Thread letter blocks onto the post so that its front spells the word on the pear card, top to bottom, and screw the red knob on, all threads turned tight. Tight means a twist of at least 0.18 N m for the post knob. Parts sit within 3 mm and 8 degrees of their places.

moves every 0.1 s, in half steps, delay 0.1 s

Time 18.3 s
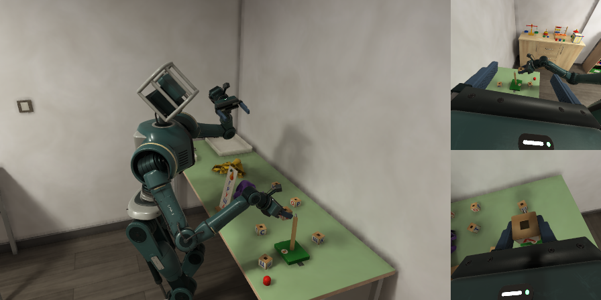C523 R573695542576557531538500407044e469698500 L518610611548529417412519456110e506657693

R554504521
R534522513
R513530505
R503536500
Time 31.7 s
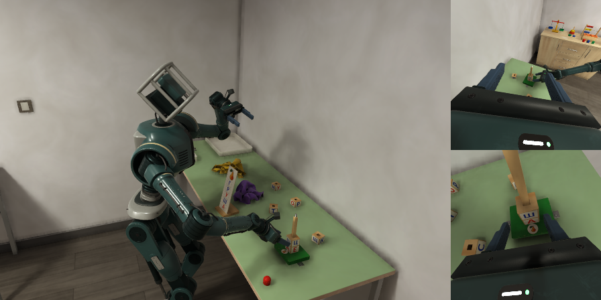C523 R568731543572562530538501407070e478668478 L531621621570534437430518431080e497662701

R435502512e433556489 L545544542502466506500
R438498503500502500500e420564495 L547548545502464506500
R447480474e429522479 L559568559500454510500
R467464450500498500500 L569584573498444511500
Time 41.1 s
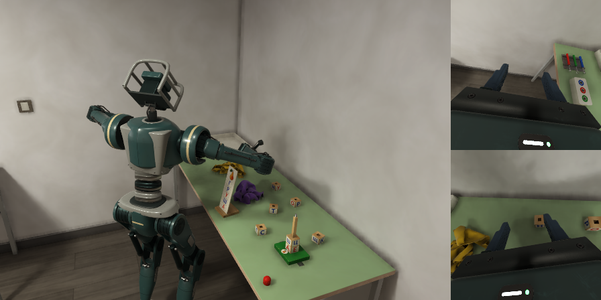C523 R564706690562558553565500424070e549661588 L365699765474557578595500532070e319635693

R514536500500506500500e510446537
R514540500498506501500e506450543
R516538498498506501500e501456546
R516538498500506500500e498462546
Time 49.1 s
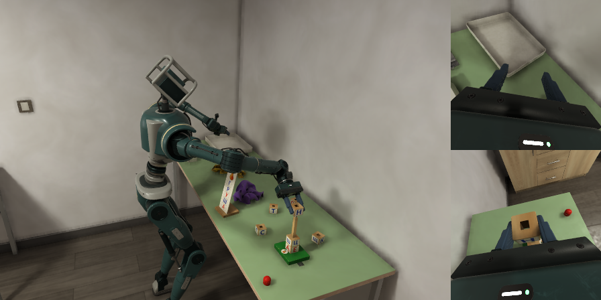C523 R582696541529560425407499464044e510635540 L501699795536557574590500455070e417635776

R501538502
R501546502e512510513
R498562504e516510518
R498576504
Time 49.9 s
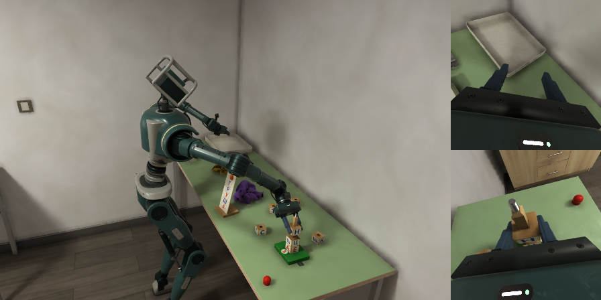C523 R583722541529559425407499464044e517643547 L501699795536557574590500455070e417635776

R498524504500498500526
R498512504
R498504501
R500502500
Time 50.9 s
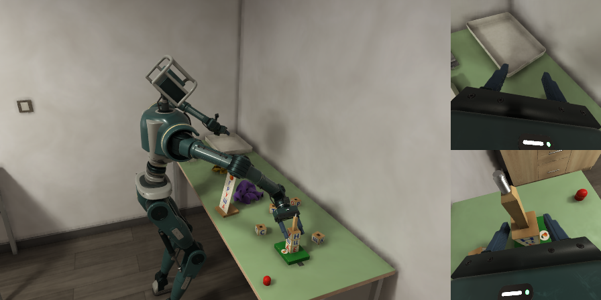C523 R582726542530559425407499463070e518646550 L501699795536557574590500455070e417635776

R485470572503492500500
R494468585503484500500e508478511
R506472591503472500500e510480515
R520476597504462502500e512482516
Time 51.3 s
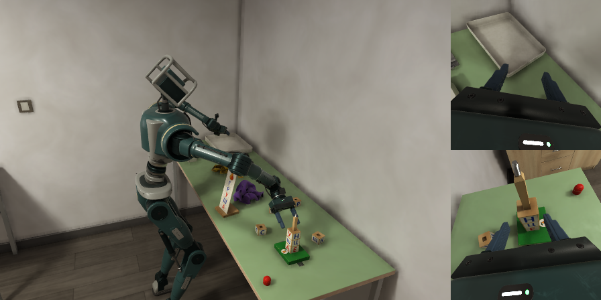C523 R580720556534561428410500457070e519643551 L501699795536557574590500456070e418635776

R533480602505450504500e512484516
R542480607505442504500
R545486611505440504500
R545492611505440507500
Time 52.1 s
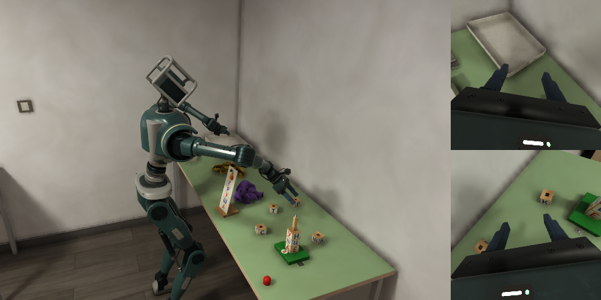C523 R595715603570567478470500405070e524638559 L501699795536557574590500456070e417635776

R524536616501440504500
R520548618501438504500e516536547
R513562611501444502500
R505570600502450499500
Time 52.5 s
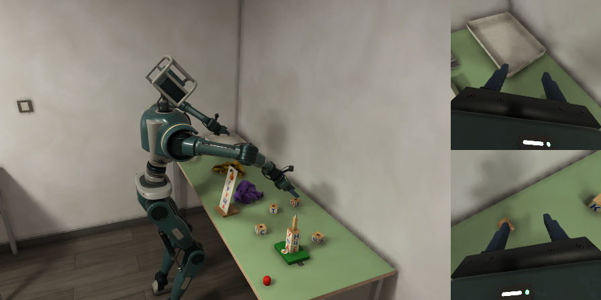C523 R600722629571570511516500401070e528642569 L501699795536557574590500456070e417635776

R500560576502462499500e503554539
R499544547500476500500e500544527
R500526520
hold
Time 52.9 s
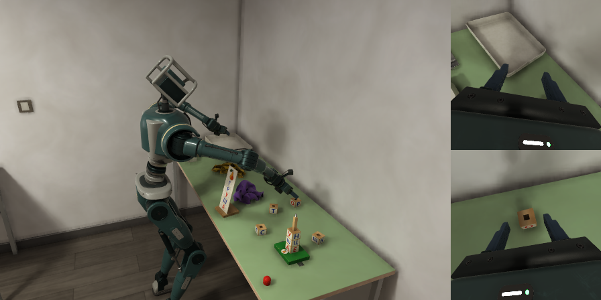C523 R600734646565569531544500410070e529652579 L501699795536557573590500455070e417635776

hold
hold
hold
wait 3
R512520503500498500500
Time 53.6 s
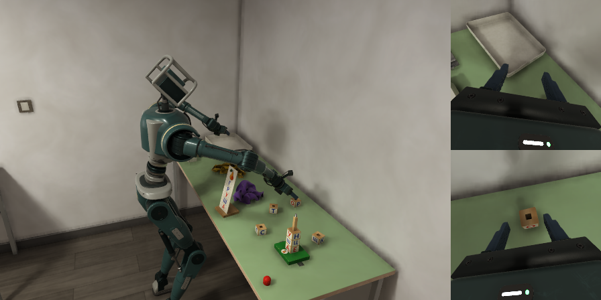C523 R600735646564569532544500410070e529653579 L501699795536557574590500455070e417635776

R525540507
R533554511
R534556513500498500500
R526544509e491540553
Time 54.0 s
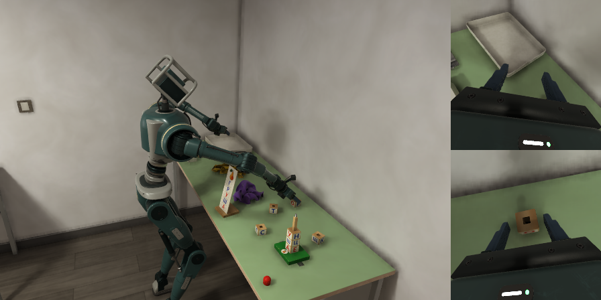C523 R606744648564570533545500411070e529659586 L501699795536557574590500455070e417635776

R519528506500500500469e491528539
R512514503500500500500e495516523
R504506502e498506511
hold
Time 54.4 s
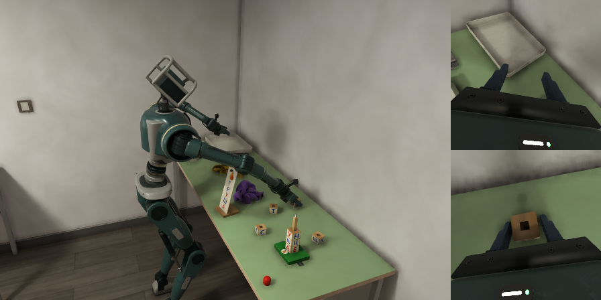C523 R610750650564570533546500411053e527665595 L501699795536557574590500455070e417635776

hold
hold
hold
R500500500500500500494
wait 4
R498500501
hold
hold
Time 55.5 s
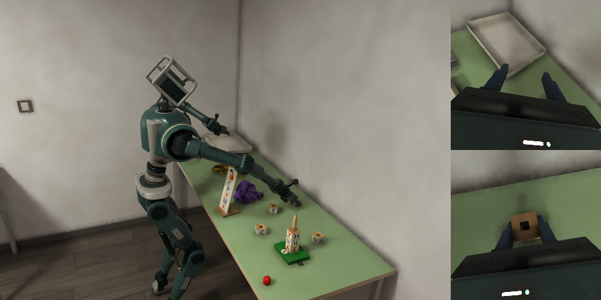C523 R609750650564570533546500411044e527665596 L501699795536557574590500455070e417635776

hold
R500472497500502500500
R500440493500504500500
R497418478500514500500
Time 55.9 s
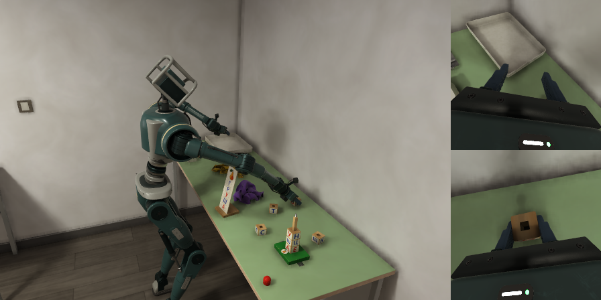C523 R609746649564569533545500411044e527664594 L501699795536557574590500455070e417635776

R489412461500524500500e507440431
R485410437500538500500e502442427
R478414415500550500500e495450427
R470424399500560500500e490458434
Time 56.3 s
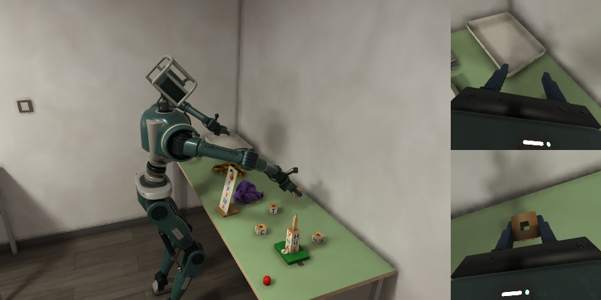C523 R607727639570569518524500403044e529652579 L501699795536557574590500455070e418635776

R463436386500564500500e485464437
R458450380500566500500e483474446
R453456376500568503500
R448460372500568503500
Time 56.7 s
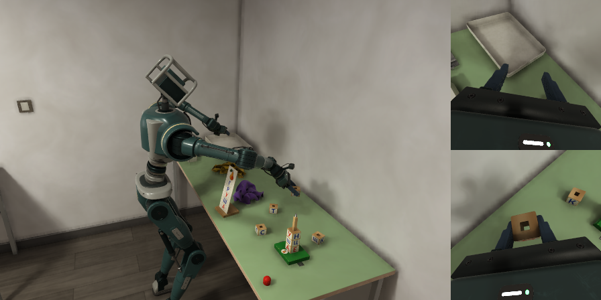C523 R599713614570569484477501403044e526644565 L501698795536557574590500456070e418635776

R445466372498566501500
R444466370498566501500
R443468371498568501500
R441472375498566501500
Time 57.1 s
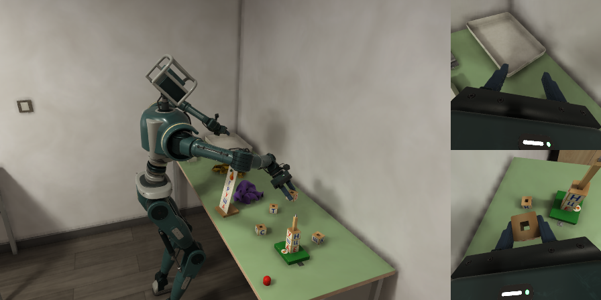C523 R587705586554570453434501425044e521641553 L501699795536557574590500455070e418634776

R444474383500562500500e471488456
R451480404501550502500
R465488434500536503500
R482494464498520501500
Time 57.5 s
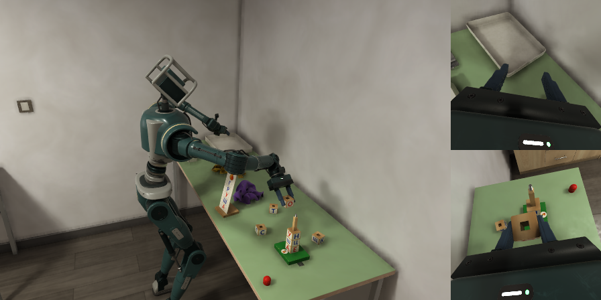C523 R576700564531570436410501457044e514639544 L501699795536557574590500455070e418635776

hold
hold
hold
R506488481500502500500
R515474460
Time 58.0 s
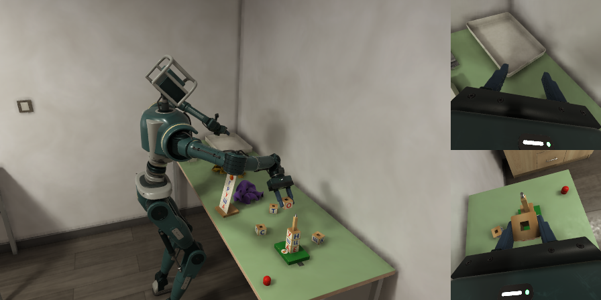C523 R575699561528570434408500462044e513639543 L501699795536557574590500456070e418635776

R523470439
R527474427
R524490434
R520508449
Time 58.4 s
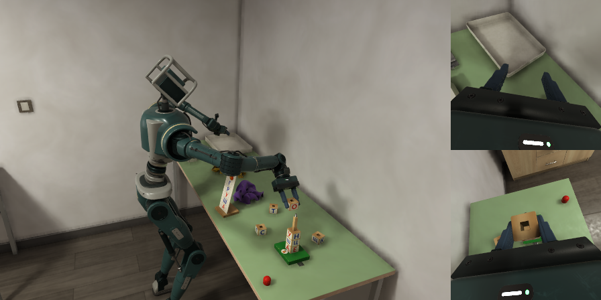C523 R579694549527570434407500463044e509638538 L501699795536557574590500455070e418635776

R511526470
R503536490
R500538500
R500540500
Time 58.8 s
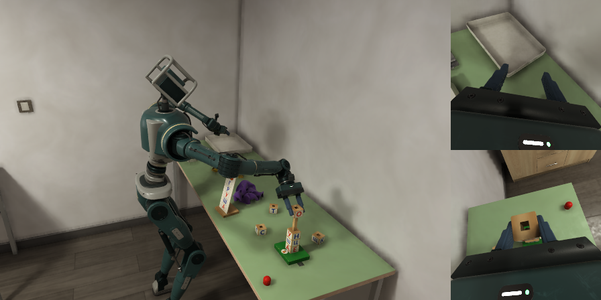C523 R582698542527570434407500463044e508639537 L501699795536557574590500455070e418635776

R500550500
R498560501e515508514
R498560501
R497552500
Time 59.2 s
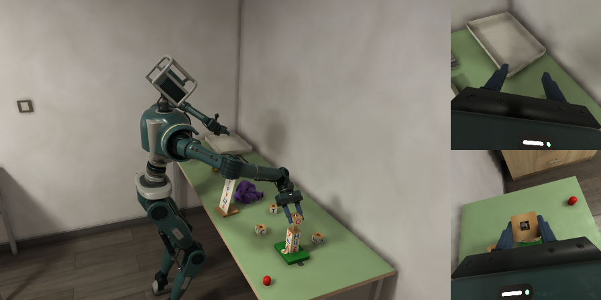C523 R582709542527570433407500463044e510641539 L501699795536557574590500455070e417635776

R497538500
R497524500500502500526
R497512500
hold
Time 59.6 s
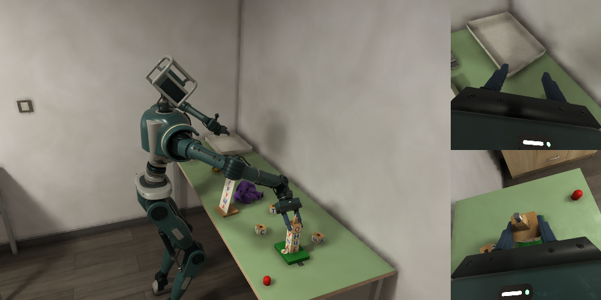C523 R582718542527570433407501463045e512644542 L501699795536557574590500455070e417635776

hold
hold
hold
hold
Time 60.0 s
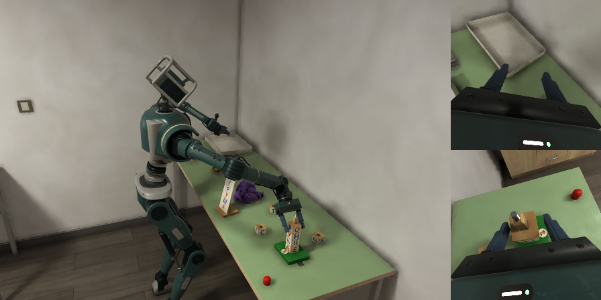C523 R582718542527570433407501463070e512644542 L501699795536557574590500455070e417635776

hold
R492490523
R482482547
R472482567
R460492575498502501500
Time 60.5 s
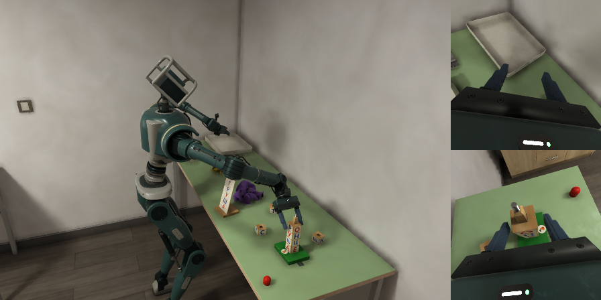C523 R580716547527570433407501463070e512644542 L501699795536557574590500455070e417635776

R448510579498506501500
R440530577498508501500
R433550575498510501500e527522542
R429562573500512500500e529526548
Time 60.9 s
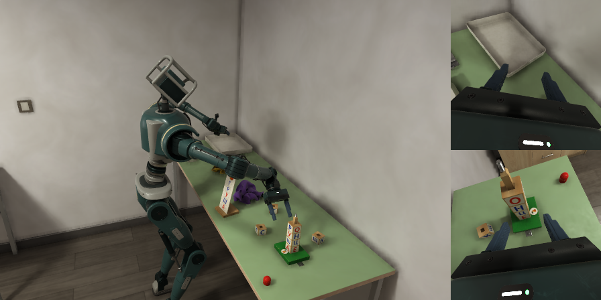C523 R569718563524569432406500466070e516646547 L501699795536557574590500456070e417635776

R429566570500512500500
R433562565498510501500
R446550551498508501500
R461534535500506500500
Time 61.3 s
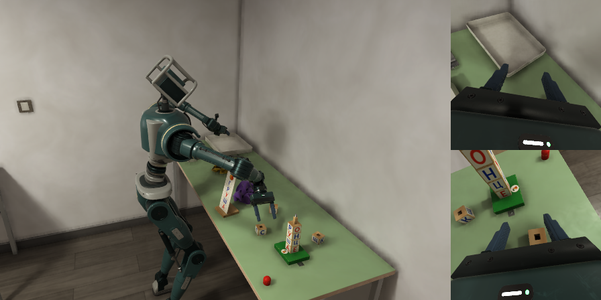C523 R554731578519568429403500474070e522653558 L501699795536557574590500455070e417635776

R481516518
hold
R500500500
hold
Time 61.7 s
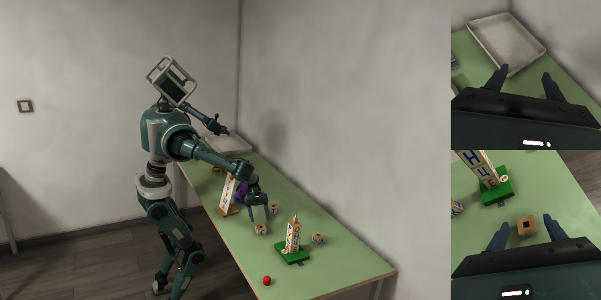C523 R549736583517568429403500477070e523657562 L501699795536557574590500455070e417635776

R502504499
R504518495
R505534489
R507548483
R509554481
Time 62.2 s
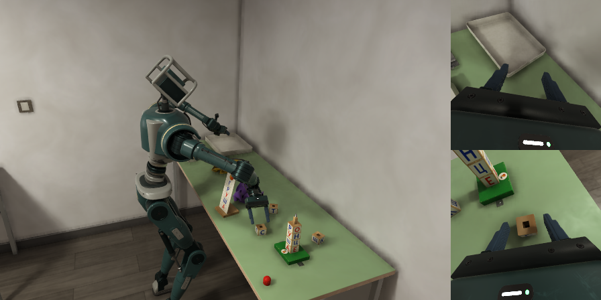C523 R549740582517568429403500477070e522659562 L501699795536557574590500455070e417635776

R507544485
R503526490500500500469
R501514494
hold
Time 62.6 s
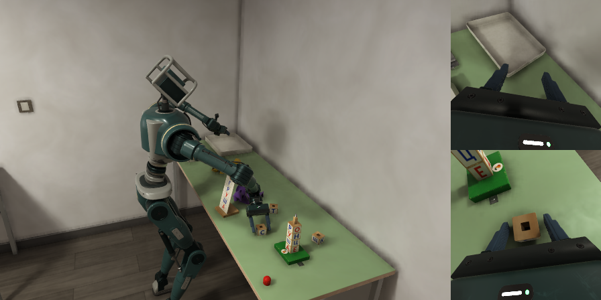C523 R551749579516568429403500477070e522663564 L501699795536557574590500455070e417635776

R500502500
hold
hold
hold
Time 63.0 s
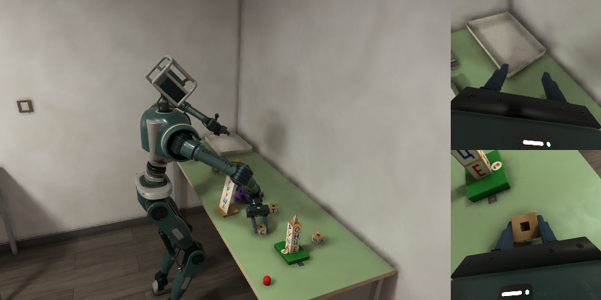C523 R551750579517568429403500477044e522663564 L501699795536557574590500455070e417635776

R500502500500500500494
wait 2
R502476499
R503448498
R511426492
R520416486500496500500e497446465
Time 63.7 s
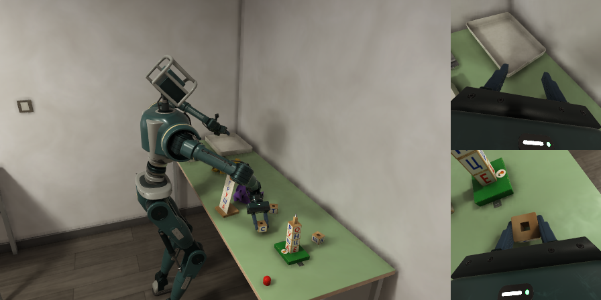C523 R551743578517568429403500477044e522661562 L501699795536557574590500455070e417635776

R533412477500494500500
R542410470500492500500
R554408462500490500500
R560408457500490500500
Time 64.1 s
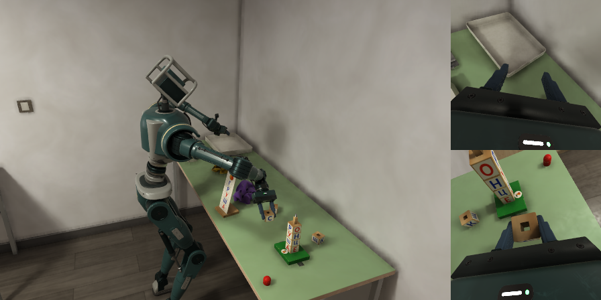C523 R559723573520569430404500472044e520649553 L501699795536557574590500455070e417635776

R562410456500490500500
R557414457499488498500
R547432466499490498500
R533454477500494500500
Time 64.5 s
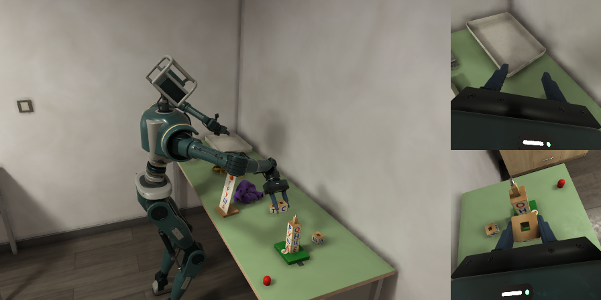C523 R572704563526569432407500464044e515641545 L501699795536557574590500455070e417635776

R516478488
R505492497
hold
hold
R507486483
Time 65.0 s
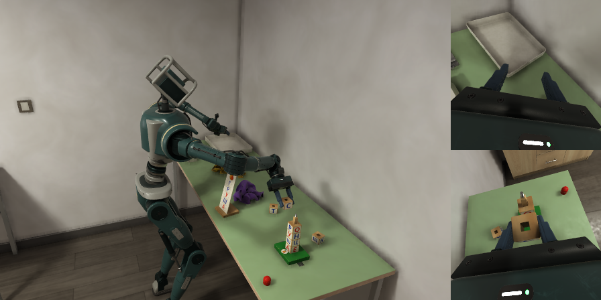C523 R575700561527569433407500462044e514639543 L501699795536557574590500455070e417635776

R514472461497500500500
R521466440
R527470431e477488477
R526486433e483490483
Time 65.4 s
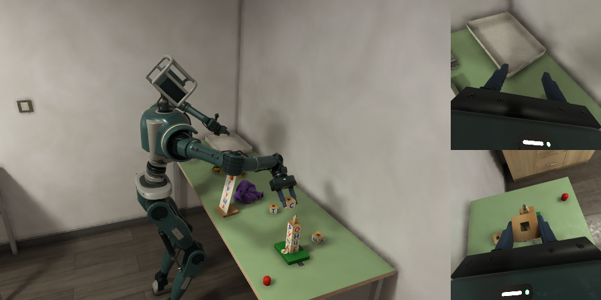C523 R578695554527568432407500463044e511638540 L501699795536557574590500455070e417635776

R521506443
R512522465
R505532487
R500536497
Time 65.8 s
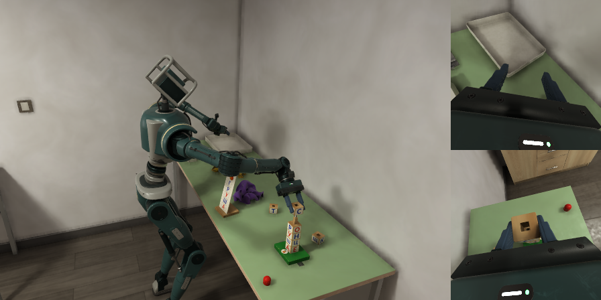C523 R583695542527568432407500463044e508638537 L501699795536557574590500455070e417635776

R500538500
R500540500
R501540502500498500500
R498532501
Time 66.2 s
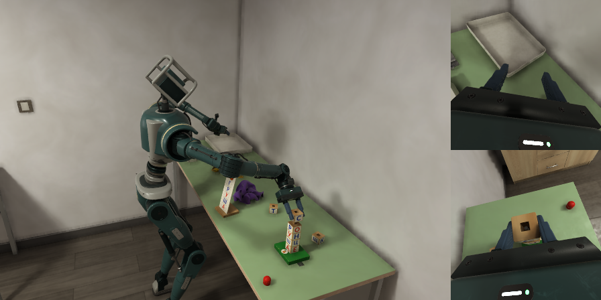C523 R583703541527568432407500463044e509640539 L501699795536557574590500455070e417635776

R498520501500500500526
R500510500
hold
hold
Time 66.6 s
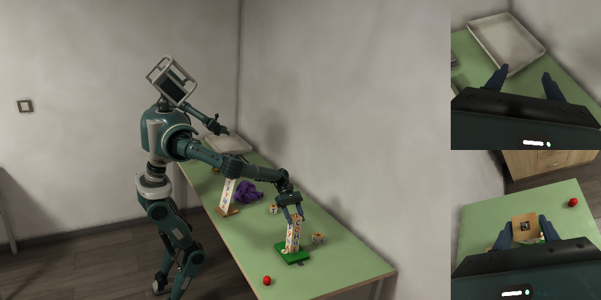C523 R583708541528568432407500462058e510641540 L501699795536557574590500455070e417635776

hold
hold
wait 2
R490490524
R483476544503496500488
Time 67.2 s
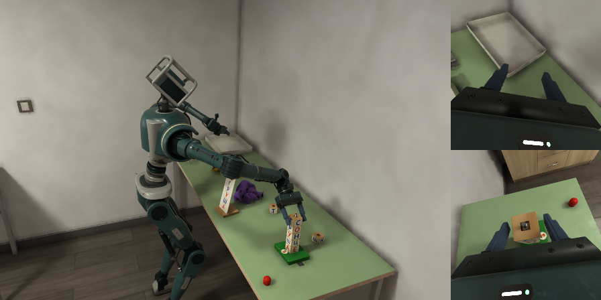C523 R583709542528568432407500462070e510641540 L501699795536557574590500455070e418635776

R491462536510482503500
R506454508517468510500
R522462465524456517500
R533476430527450520500
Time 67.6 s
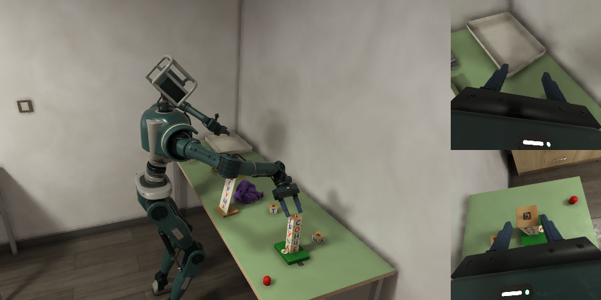C523 R581701548533573441413499451058e506639535 L501699795536557574590500455070e418635776

R525494411525448521500
R507510407525448524500
R479532409523448528500
R456552414521450529500
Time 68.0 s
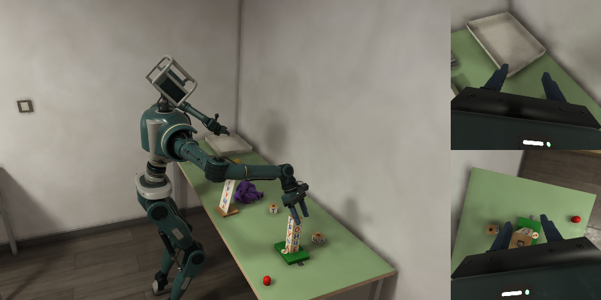C523 R586699531536588470438499422058e494639526 L501699795536557574590500455070e417635776

R435566423515454528500
R422576433513458528500
R415580440510464527500
R413580447506468525500
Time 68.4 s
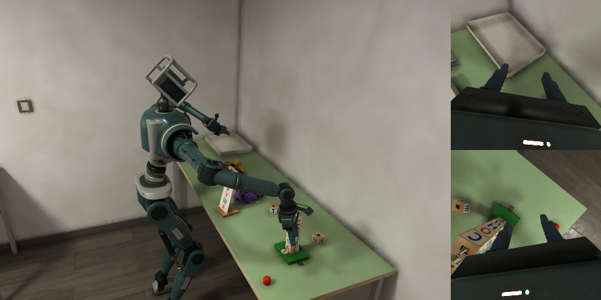C523 R573713513522597493468500405058e488640523 L501699795536557574590500455070e417635776

R413580454505470524500
R417576459503476522500
R434560469502482516500
R452544480501488512500
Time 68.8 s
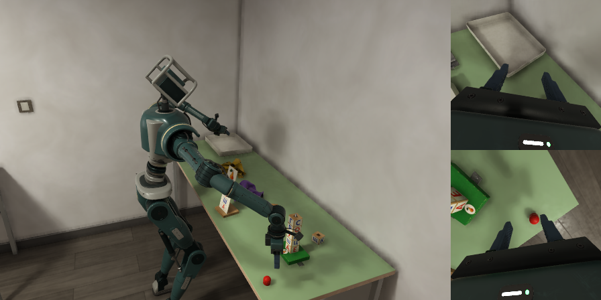C523 R555730502505600500489500401058e487642523 L501699795536557574590500455070e417635776

R476522490
R492506496500498503500
hold
hold
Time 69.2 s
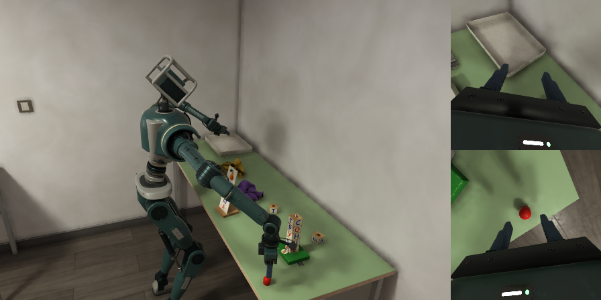C523 R548736499500600500494500400058e488643523 L501699795536557574590500455070e417635776

R500520503
R500540503
R501556502
R501558502
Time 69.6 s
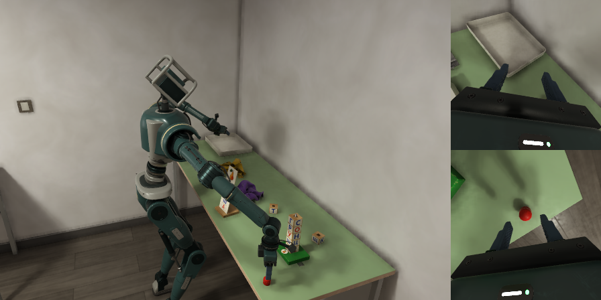C523 R548741500500600500494500400058e490644525 L501699795536557574590500455070e417635776

R498546501
R498528501499498498467
R500516500
R500508500500500500500
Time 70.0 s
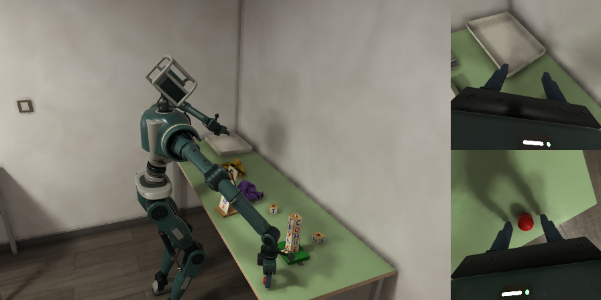C523 R548751500500600500495500400054e496649528 L501699795536557574590500455070e418635776

hold
hold
hold
R501474502
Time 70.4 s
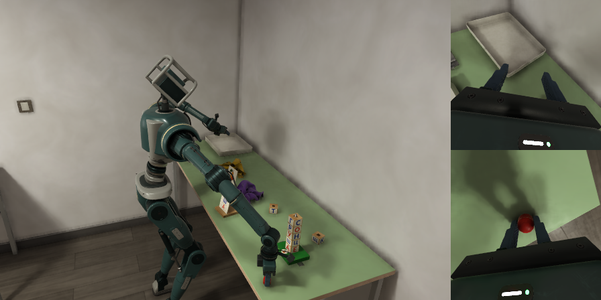C523 R548752500500600500495500400031e496650529 L501699795536557574590500455070e417635776

R502446503500496500492
R506424508502488499500
R512412513502480499500
R518410522500472500500
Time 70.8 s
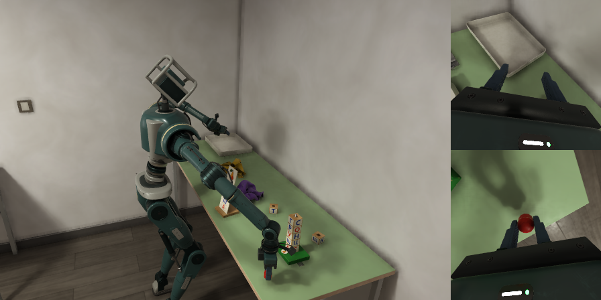C523 R548742501500600500499500400031e491644525 L501699795536557574590500456070e418635776

R523412528500464500500
R530410535501452502500
R536404540501444502500
R539406544500440500500
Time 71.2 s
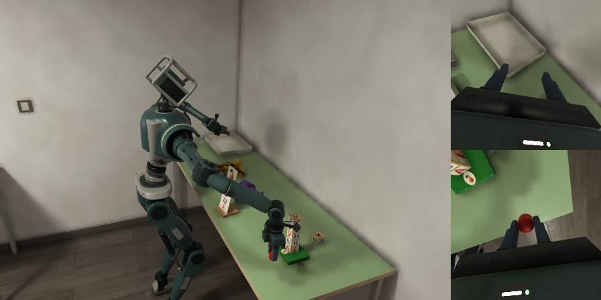C523 R553722507501600500527500404031e484640521 L501699795536557574590500456070e418635776

R537410545500440500500
R538414547500440500500
R540418545500440500500
R540426545500440500500
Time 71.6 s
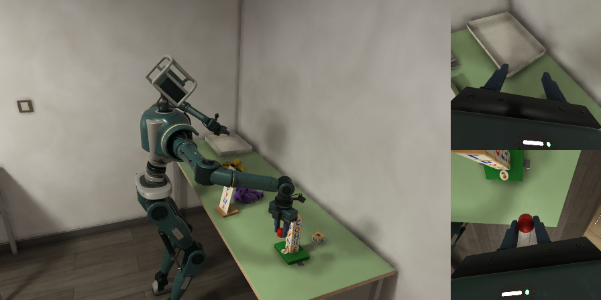C523 R562701517501600501566500425031e486639522 L501699795536557574590500456070e418635776

R539432544500440500500
R537440545500440500500
R538448547500440500500e544484527
R538462547500438500500e544482530
